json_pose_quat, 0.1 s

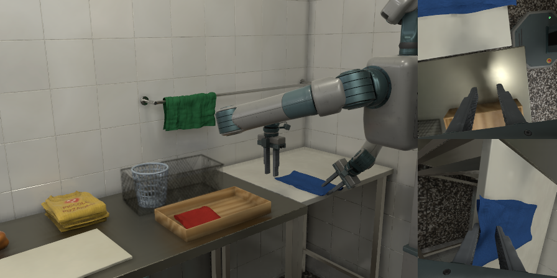R 477 -117 19, 70 5 -71, 71 4 70, 33. L 552 158 134, -3 0 -100, -100 -6 3, 40. Base. Camera -764 1295 710, 83 -51 -24, -53 -85 -2
{"right": {"position": [0.477, -0.117, 0.019], "rotation": [0.260, 0.633, 0.674, 0.278], "gripper": 0.033}, "left": {"position": [0.552, 0.158, 0.134], "rotation": [0.010, 0.728, -0.685, -0.010], "gripper": 0.040}, "base": [0.000, 0.000, 0.000]}

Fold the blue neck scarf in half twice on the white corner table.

{"right": {"position": [0.474, -0.117, 0.023], "rotation": [0.265, 0.631, 0.673, 0.281], "gripper": 0.029}}
